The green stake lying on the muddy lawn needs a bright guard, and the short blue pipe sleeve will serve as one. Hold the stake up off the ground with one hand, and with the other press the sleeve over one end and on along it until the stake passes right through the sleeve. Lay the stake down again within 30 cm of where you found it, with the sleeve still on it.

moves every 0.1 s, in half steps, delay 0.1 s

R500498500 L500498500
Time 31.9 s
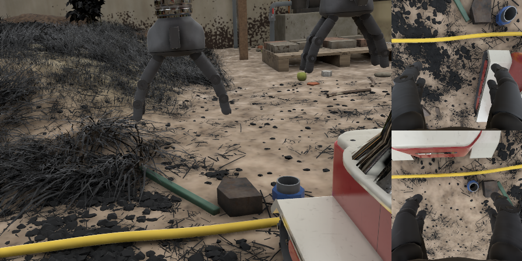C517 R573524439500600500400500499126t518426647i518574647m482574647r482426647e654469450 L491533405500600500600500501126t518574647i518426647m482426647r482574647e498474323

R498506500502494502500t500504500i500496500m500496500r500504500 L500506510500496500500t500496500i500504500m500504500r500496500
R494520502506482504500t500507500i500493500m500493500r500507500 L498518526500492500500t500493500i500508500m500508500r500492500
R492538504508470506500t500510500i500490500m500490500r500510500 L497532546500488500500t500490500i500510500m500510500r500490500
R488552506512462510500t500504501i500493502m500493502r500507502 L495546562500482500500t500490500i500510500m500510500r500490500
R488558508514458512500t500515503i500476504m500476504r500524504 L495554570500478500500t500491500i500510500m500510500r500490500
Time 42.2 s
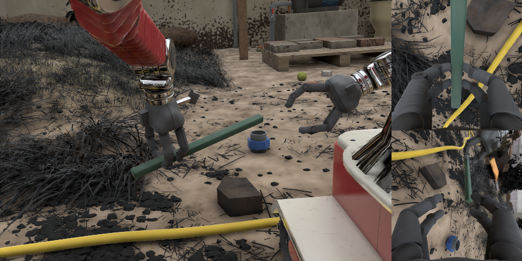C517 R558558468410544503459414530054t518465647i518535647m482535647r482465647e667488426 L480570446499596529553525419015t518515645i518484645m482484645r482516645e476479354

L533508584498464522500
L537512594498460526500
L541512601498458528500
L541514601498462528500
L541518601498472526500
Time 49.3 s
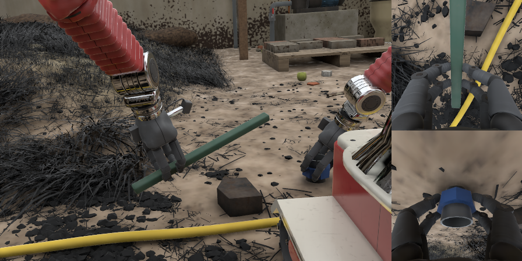C517 R574598480466588532432500427056t519464646i518536646m482534646r482465646e639483435 L480574438516594532546521414015t518515645i518484645m482484645r482515645e461465358

R498482498494504506500t499510499i500483497m500485497r500517497
R492468498488508512500t499509499i500484497m500487498r500516497
R488456498480514518500i500485497r500515497
R484450496474518522500t500511498i500484497m500486497r500517497 Li500540476
R486448496472522524500i500483496m500485497r500518496
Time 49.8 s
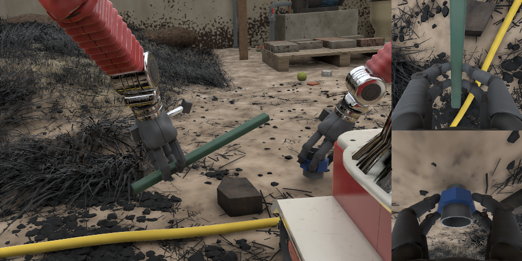C517 R572592479459588525427485433057t518463646i518536646m482535646r482464646e644480439 L480574438516594532546521414015t518515645i518484645m482484645r482515645e461465358

R486452494470522524500t500512498i500482496m500484497r500519496
R486458494470522524500e516472528
R488464498472520522500e520488510
R490468496474518522500e528510490
R488468494472520524500t500511498i500483497m500485497r500518497e534524474
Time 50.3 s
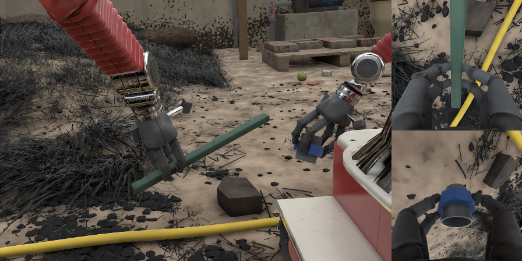C517 R568581478444582510423452459057t519463646i518536646m482535646r482464646e652474445 L480574438516594532546521414015t518515645i518484645m482484645r482515645e461465358

R486466494466524528500e532534464
R484464494464526532500
R484458494464528532500
R480452492464528532500
R478446492464528532500
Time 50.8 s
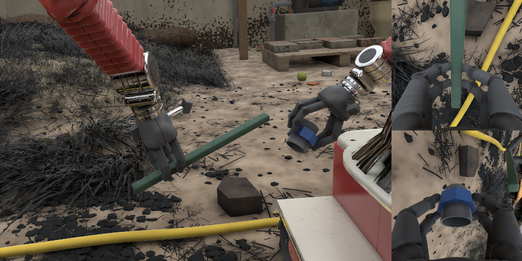C517 R563570476425566502434425498057t519463646i518536646m482535646r482464646e660481437 L480574438516594532546521414015t518515645i518484645m482484645r482515645e461465358

R472436488464526530500
R472428490468524526500
R472432490476518522500e524498496
R478446492482512516500
R486464494490508510500
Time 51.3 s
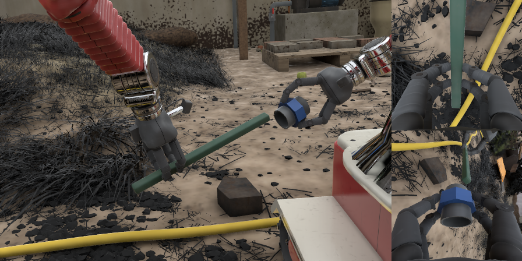C517 R556555474413550502453417529057t519463646i518536646m482535646r482464646e665483434 L480574438516594532546521414015t518515645i518484645m482484645r482515645e461465358

R494480496496504504500
hold
hold
hold
hold
R482500494
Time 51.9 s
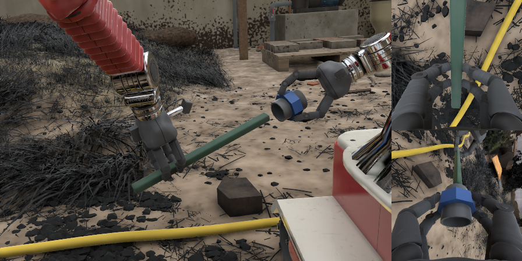C517 R554552473412547502456416533057t519463646i518536646m482535646r482464646e667482434 L480574438516594532546521414015t518515645i518484645m482484645r482515645e461465358

R464504486
R452508479
R446510475
R442514473
R442516473e444512489
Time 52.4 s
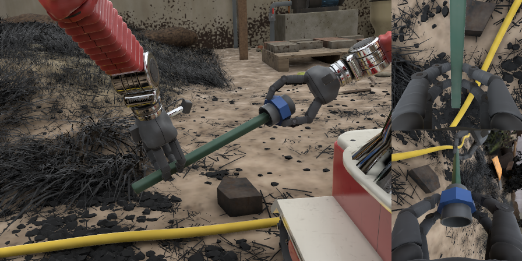C517 R543554468412547502456416533057t519463646i518536646m482535646r482464646e656485432 L480574438516594532546521414015t518515645i518484645m482484645r482515645e461465358

R442516473e444510489
R442516473e442510483
R446520473e438512477
R448522475e434510471
R454522477e438508471
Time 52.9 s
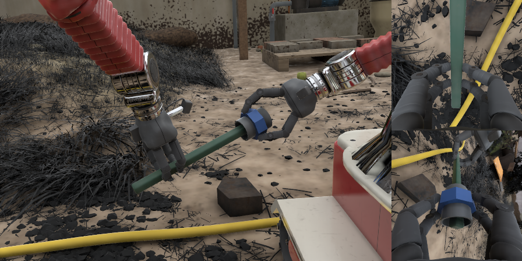C517 R528560461412547502456416533057t519463646i518536646m482535646r482464646e639488426 L480574438516594532546521414015t518515645i518484645m482484645r482515645e461465358

R466516486e450504477
R482508492e470502488
R494500498e488500496
hold
hold
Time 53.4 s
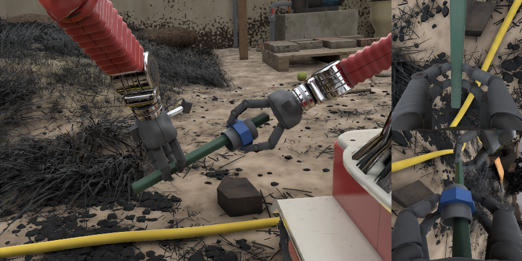C517 R522564458412547502456416533057t519463646i518536646m482535646r482464646e632489423 L480574438516594532546521414015t518515645i518484645m482484645r482515645e461465358

Rt499508499i501487498m501489498r501514498
Rt500503500i500496500m500496500r500505500
Rt500499500i500501500m500501500r500499500
hold
Rt500499500i500501500m500501500
Ri500501500m500501500r500499500
Rt500497500i500503500m500503500r500498500
Rt500493500i500507500m500508500r500493500 Lr500462477
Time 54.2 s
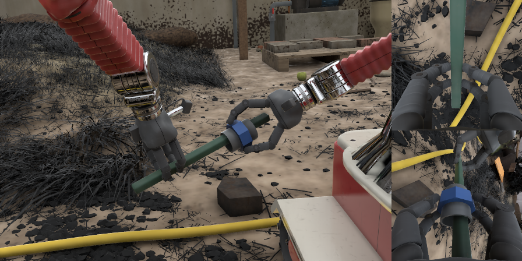C517 R522564458412547502456416533062t519460647i518538647m482537647r482461647e632489423 L480574438516594532546521414015t518515645i518484645m482484645r482515645e461465358

Rt500491500i500510500m500511500r500489500
Rt500490500i500511500m500512500r500486499
Rt500490500i500512500m500512500r500488499
Rt500494500r500494500
hold
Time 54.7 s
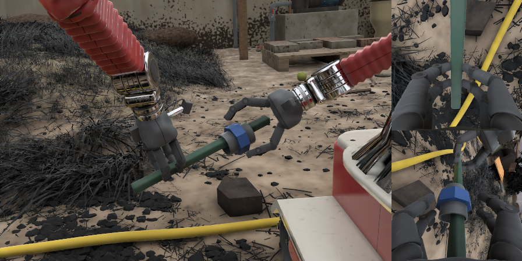C517 R522564458412547502456416533086t519448647i518550647m482550647r482447646e633489423 L480574438515594531546521414015t518515645i518484646m482484645r482515645e461465358

hold
hold
hold
R502496498
R518488498
R538476498
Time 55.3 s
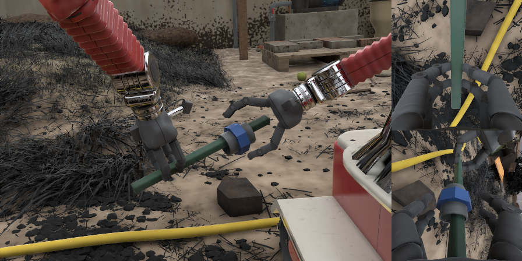C517 R523564458412547502456416533094t519445647i518555647m482555647r482445647e633489423 L480574438515594531546521414015t518515645i518484646m482484645r482515645e461465358

R562466499
R576456497e608480539 L502496502
R584454495e610470539 L510500520500498500500
R586454495e606466533 L517506542496496502500
R582458497e594468521 L525514566494494504500
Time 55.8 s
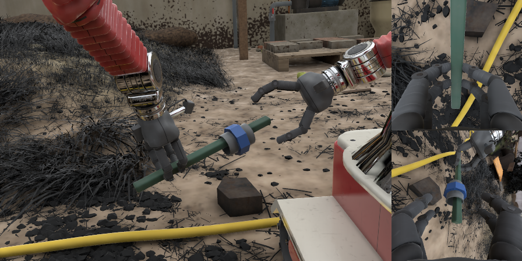C517 R541554458412548503456417533094t519445647i518555647m482555647r482445647e657485432 L481575441514594531547521414015t518515645i518484646m482484645r482515645e462467359

R572460497e580472509 L529518580492494506500
R562466499e566476503 L535520592490494508500
R546474499e548484499 L535520594490492508500
R524486498e524494496 L535520592492492508500
Re506500496 L537520592492492506500
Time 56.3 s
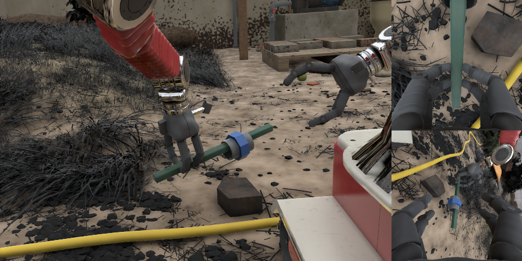C517 R558546458412548503456416533094t519445647i518555647m482555647r482445647e678476436 L490582466504598522551516416015t518515645i518484646m482484645r482515645e477485382

L537524592492494506500
L531528586492494506500
L525536566494494506500
R500496498 L519542548496496504500i500540475r500462478
L510546526
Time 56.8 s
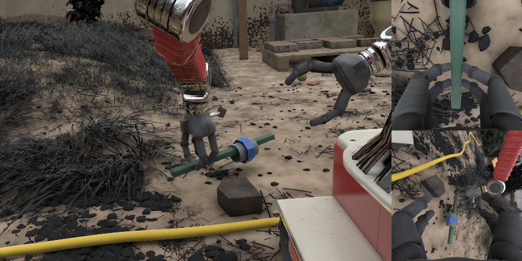C517 R558546458412547502456416533094t519445647i518555647m482555647r482445647e678477436 L497591485498599514555513417015t518515645i518484646m482484645r482515645e493490405

L502542510
L500536500
L500524498
L500512498
hold
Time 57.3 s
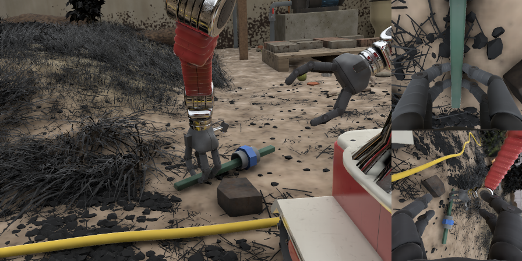C517 R558546458412547502456416533094t519445647i518555647m482555647r482445647e678476436 L498602488498599514555513417015t518515645i518484646m482484645r482515645e503489417

hold
L498496498
hold
hold
L500498500500500500500t500485493i500523490m500521491r500479491
L500500500t500499500i500501500m500501500r500499500
